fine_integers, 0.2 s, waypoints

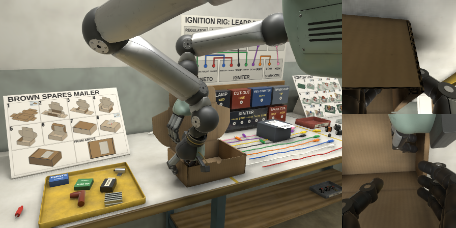R 512 135 124, 0 0 -100, -2 100 0, 50, tips 0 -32 145, 23 36 148, 0 35 148, -23 35 148. L 459 183 33, 48 9 -87, -5 100 8, 13, tips 0 16 143, 23 -14 144, 0 -14 145, -23 -14 145. Base. Camera -200 496 416, 89 -38 -25, -39 -92 -1
51240,13526,12355,-263,31393,3,4980,0,-3210,14516,2303,3596,14802,0,3541,14800,-2303,3492,14807,45852,18320,3303,-407,26409,1227,1284,0,1640,14297,2303,-1404,14391,0,-1414,14501,-2303,-1429,14512,0,0,0

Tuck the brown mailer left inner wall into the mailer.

49837,8707,13873,-538,31398,-7,4530,0,-3182,14514,2303,3039,14655,0,3066,14658,-2303,3092,14707,45823,18191,3900,-398,26591,1225,4048,0,3240,14397,2303,-2904,14591,0,-2914,14601,-2303,-2929,14612,-30,-4,2
